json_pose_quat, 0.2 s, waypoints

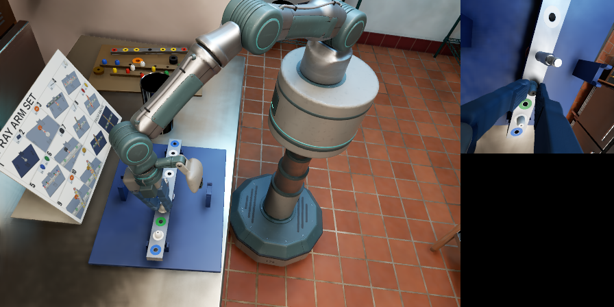R 435 549 969, -26 -2 -97, -96 -12 26, 15. Base. Camera 266 1017 1777, 2 -65 -76, -98 -15 10
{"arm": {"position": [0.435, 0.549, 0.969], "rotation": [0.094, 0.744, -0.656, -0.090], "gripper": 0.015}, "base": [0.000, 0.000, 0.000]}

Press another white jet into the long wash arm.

{"arm": {"position": [0.435, 0.549, 0.968], "gripper": 0.011}}
